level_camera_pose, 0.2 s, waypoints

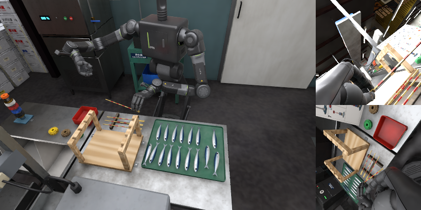R -445 565 945, 87 -5 -49, -15 92 -36, 16, tips 15 25 124, 15 68 126, 6 44 75, -10 40 66, -21 39 59. L -197 770 807, -43 64 -64, 44 77 46, 0, tips 15 -42 124, 20 -56 126, 4 -53 124, -13 -49 121, -27 -51 110. Base. Camera 876, -4 68 73, 100 7 0
R389641486587495451485592464016t500500500i500500500m500500500r500500500l500500500 L451693452457564436544577546000t500500500i500500500m500500500r500500500l500500500 B500500500

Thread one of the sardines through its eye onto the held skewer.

R389641486587495451485592464015i500501500r500500501l499499501 L444681449430560460554580527000t501476489i499517493m500504497r501503499l500499500
